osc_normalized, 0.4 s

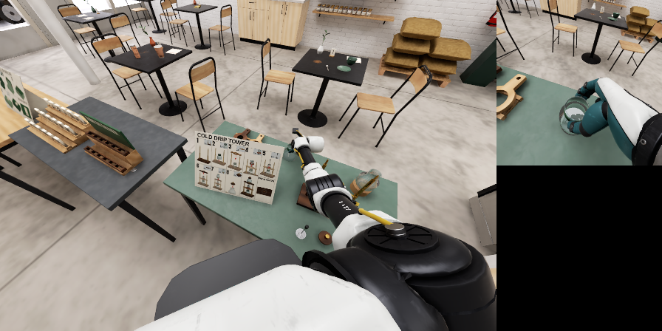R 603 -498 84, 35 30 -89, 65 -76 0, 49, tips 15 13 124, 24 77 125, 6 76 125, -10 40 66, -21 39 59. Base. Camera 65 -31 781, 57 -21 -79, -34 -94 0

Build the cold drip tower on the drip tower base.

[0.005, 0.001, 0.114, 0.000, 0.000, 0.000, 0.36, 0.011, 0.100, -0.021, -0.010, -0.065, -0.013, 0.002, -0.073, -0.015, 0.000, 0.000, -0.027, 0.008, 0.007, -0.028, 0.000, 0.000, 0.000]
